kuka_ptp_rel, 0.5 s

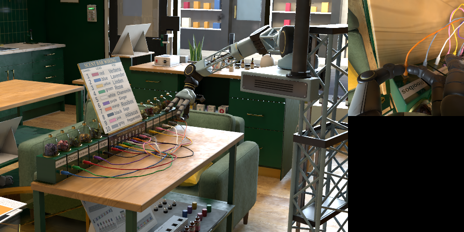R joints 46 91 58 61 -39 66 -111, 816 -146 920, -11 52 -85, -26 81 53, 3, tips 0 -14 158, 30 104 172, 0 12 161, -30 118 163. Torso joints 752. Base. Camera -1015 1937 1569, 65 -73 -22, -74 -67 2

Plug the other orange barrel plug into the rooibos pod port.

PTP_REL {A1 -1.29, A2 0.57, A3 0.28, A4 -2.32, A5 0.36, A6 0.87, A7 -0.69}
GRIP(0.0)
SET_index({index_x 0.0, index_y -5.6, index_z 2.1})
